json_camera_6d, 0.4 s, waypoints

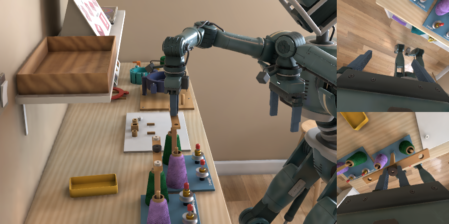R 19 -7 1647, 0 93 37, 16 -36 92, 25. L 316 20 1398, 0 93 36, -27 -35 90, 110. Base. Camera 830, 0 -93 -36
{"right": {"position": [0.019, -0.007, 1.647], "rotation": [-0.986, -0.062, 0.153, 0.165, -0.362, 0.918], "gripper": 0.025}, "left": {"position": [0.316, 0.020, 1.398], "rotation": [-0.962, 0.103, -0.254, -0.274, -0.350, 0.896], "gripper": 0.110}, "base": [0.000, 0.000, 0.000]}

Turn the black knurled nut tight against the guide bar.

{"right": {"position": [0.019, -0.007, 1.647], "rotation": [-0.530, -0.314, 0.788, 0.848, -0.190, 0.495], "gripper": 0.000}, "left": {"position": [0.316, 0.019, 1.398], "rotation": [-0.962, 0.103, -0.254, -0.274, -0.350, 0.896], "gripper": 0.110}, "base": [0.000, 0.000, 0.000]}
